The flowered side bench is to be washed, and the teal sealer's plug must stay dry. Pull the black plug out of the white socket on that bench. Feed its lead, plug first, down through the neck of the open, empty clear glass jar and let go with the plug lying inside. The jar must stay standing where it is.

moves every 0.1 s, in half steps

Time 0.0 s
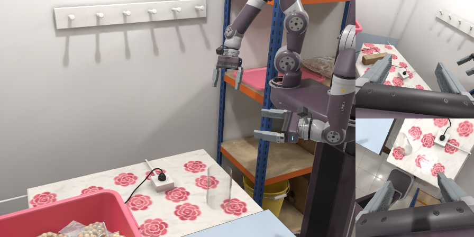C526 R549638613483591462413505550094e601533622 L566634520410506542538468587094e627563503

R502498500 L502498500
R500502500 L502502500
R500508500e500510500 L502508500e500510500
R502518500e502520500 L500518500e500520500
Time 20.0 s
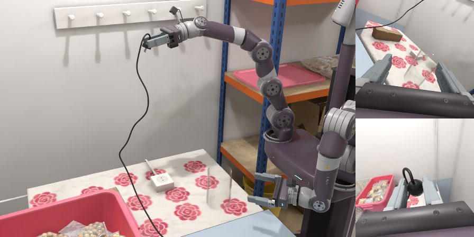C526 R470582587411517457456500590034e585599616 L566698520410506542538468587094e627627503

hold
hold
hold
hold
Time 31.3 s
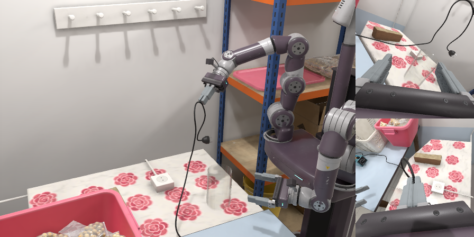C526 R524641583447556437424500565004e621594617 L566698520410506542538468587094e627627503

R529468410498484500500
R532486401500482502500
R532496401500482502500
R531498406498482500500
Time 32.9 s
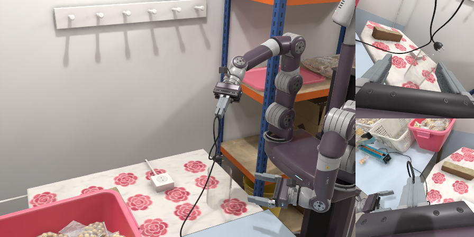C526 R536638544462556426411500546003e617594619 L566698520410506542538468587094e627627503

R500498502
hold
R500500502
hold
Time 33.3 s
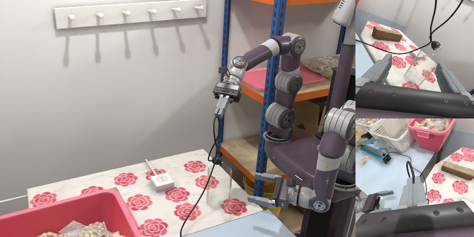C526 R536638544462556426411500546003e617594619 L566698520410506542538468587094e627627503

hold
hold
hold
hold
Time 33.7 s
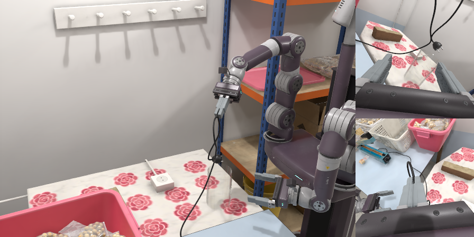C526 R536638544462556427411500546003e617594619 L566698520410506542538468587094e627627503

hold
hold
hold
hold
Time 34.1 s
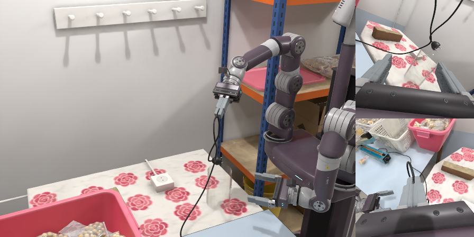C526 R536638544462556427411500546003e617594619 L566698520410506542538468587094e627627503

hold
hold
hold
hold
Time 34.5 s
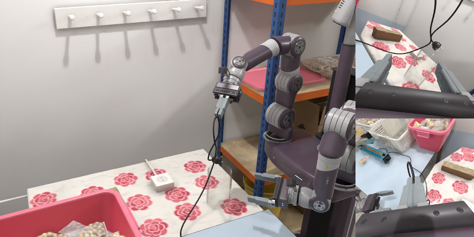C526 R536638544462556427411500546003e617594619 L566698520410506542538468587094e627627503

hold
hold
hold
hold
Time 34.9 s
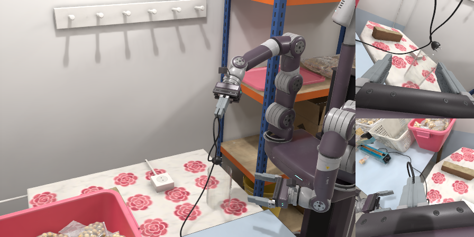C526 R536638544462556427411500546003e617594619 L566698520410506542538468587094e627627503

hold
hold
hold
hold
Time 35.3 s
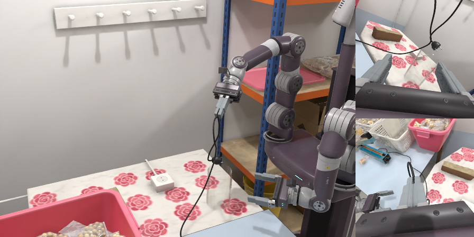C526 R536638544462556427411500546003e617594619 L566698520410506542538468587094e627627503

hold
hold
hold
hold
